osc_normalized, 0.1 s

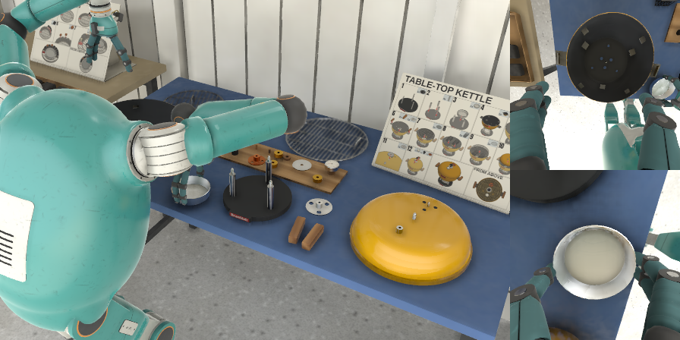R 327 -90 31, -1 0 -100, -99 -14 1, 104, tips 0 -62 146, 12 59 147, -12 59 147. L 422 253 311, 0 0 -100, 0 -100 0, 126, tips 0 75 145, 12 -74 147, -12 -74 147. Base. Camera -687 -912 987, 71 42 -57, 51 -86 -1

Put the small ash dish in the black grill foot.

[0.007, -0.014, 0.089, -0.001, 0.002, 0.009, -0.41, 0.000, 0.000, 0.000, 0.000, 0.000, 0.000, 0.000, 0.000, 0.000, 0.000, 0.000, 0.000, 0.000, 0.000, 0.000, -1.00, 0.000, 0.000, 0.000, 0.000, 0.000, 0.000, 0.000, 0.000, 0.000, 0.000, 0.000, 0.000]
